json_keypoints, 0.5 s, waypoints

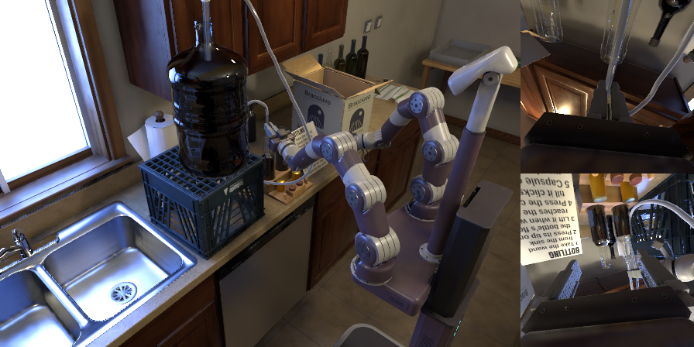R 495 -187 1126, 85 40 -33, -42 91 0, 94. L 673 -26 1225, 93 -32 19, 33 94 0, 9. Base. Camera -273 1071 2012, 55 -61 -57, -74 -67 -1
{"right": {"points": [392.5, -235.6, 1165.6, 519.1, -239.1, 1125.5, 470.7, -135.9, 1126.0]}, "left": {"points": [562.0, 13.1, 1202.5, 678.1, -11.9, 1224.9, 668.7, -39.1, 1225.0]}, "base": [0.0, 0.0, 0.000]}

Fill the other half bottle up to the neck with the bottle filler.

{"right": {"points": [393.0, -235.2, 1165.2, 519.6, -238.9, 1125.2, 471.5, -135.6, 1125.6]}, "left": {"points": [562.2, 13.3, 1198.5, 677.3, -15.7, 1219.3, 670.7, -34.6, 1219.4]}, "base": [-0.3, -0.6, 0.000]}
